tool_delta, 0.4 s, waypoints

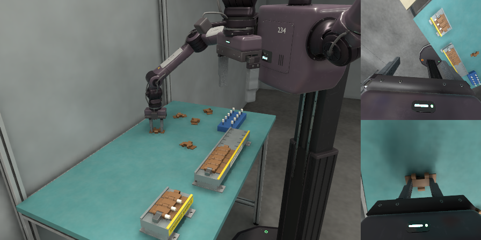R -149 668 1386, 0 100 0, 99 0 -11, 43. L 120 203 625, 0 100 0, -34 0 94, 110. Base. Camera 684, -1 41 91, 100 3 0

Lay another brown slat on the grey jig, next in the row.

R496505456500500496487 L500500500500500500500 B500500500
